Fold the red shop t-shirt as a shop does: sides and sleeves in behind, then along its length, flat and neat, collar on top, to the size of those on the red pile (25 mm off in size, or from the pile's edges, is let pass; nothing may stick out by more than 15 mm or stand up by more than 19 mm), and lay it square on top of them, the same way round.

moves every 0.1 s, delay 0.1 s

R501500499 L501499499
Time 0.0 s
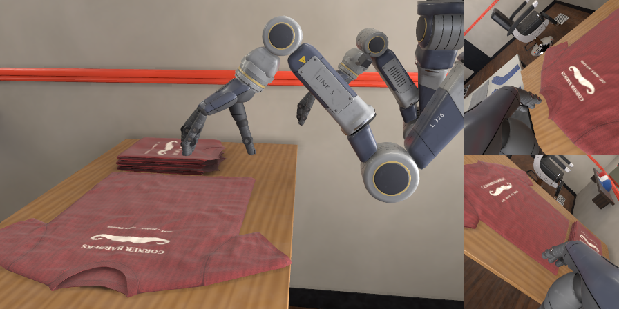C516 R562566560500600500401500513096t515488623i521606624m504606625r487607622l472604602e635574575 L495558465500600500599500487096t515512623i521394624m504394625r487393622l472396602e570564447

B503497500
B512489500
R500500501 L500500501 B524478501
B533469501
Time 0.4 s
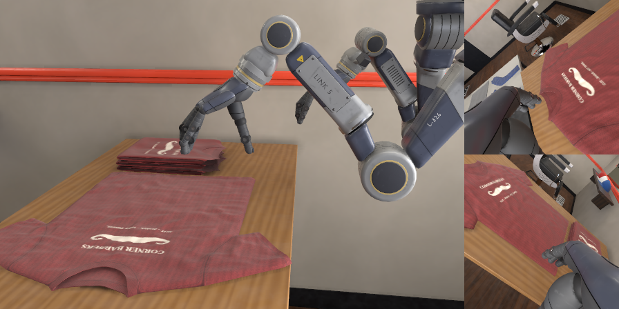C516 R559565564500600501401499513096t515488623i521606624m504606625r487607622l472604602e630573580 L492558468500600501599500488096t515512623i521394624m504394625r487393622l472396602e566564452

B539463501
B540462500
B537465500
B530472500
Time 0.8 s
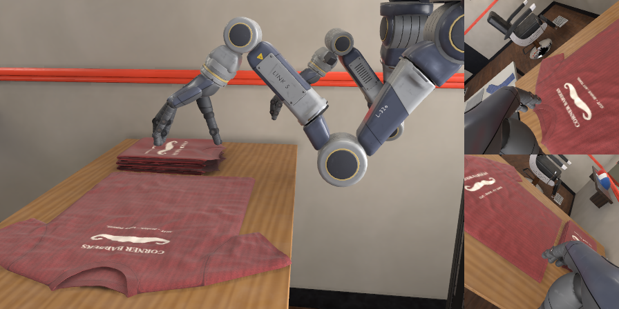C516 R542566585501600500401501513096t515488623i521606624m504606625r487607622l472604602e615573599 L475559489501600500599499488096t515512623i521394624m504394625r487393622l472396602e551564470

B520481501
B508492501
hold
hold
